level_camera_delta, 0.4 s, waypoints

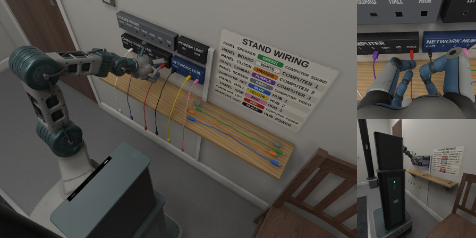R -107 737 856, 48 61 63, 30 56 -77, 21, tips 0 -14 157, 21 0 125, 0 26 157, -26 0 157. Base. Camera 1693, 0 80 61, 100 0 0

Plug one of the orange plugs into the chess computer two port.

R548470414501515499501t500500500i500500500m500500500r500500500 B500500500
